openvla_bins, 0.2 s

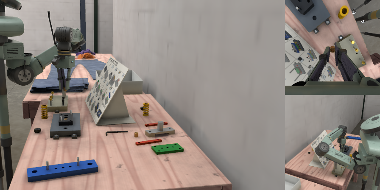R -377 -46 1545, -4 97 25, -92 -13 36, 14. Base. Camera 497, 4 -97 -25

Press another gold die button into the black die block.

130 139 93 128 142 131 20 128 128 128
